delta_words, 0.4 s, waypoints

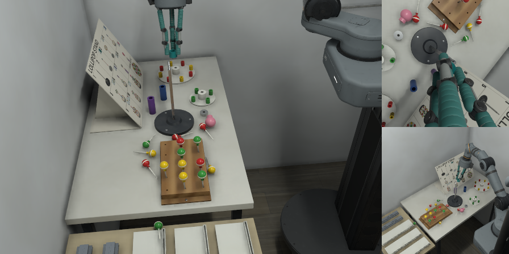R -87 611 1160, -1 95 -31, -2 -31 -95, 26. Base. Camera 906, -3 63 78, 100 4 0

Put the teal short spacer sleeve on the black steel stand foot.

R left 7 near 5 tipaway 1 tipleft 1 close 4 B500500500
